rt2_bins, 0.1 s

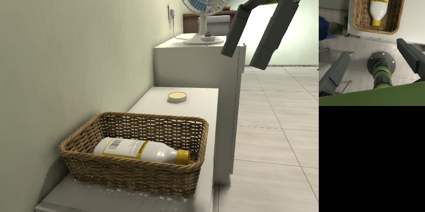R 337 103 253, 34 14 -93, 37 -93 0, 104. Camera 370 492 320, 27 -88 -39, -96 -27 -6

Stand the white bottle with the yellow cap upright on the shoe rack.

0 145 130 122 133 123 117 0
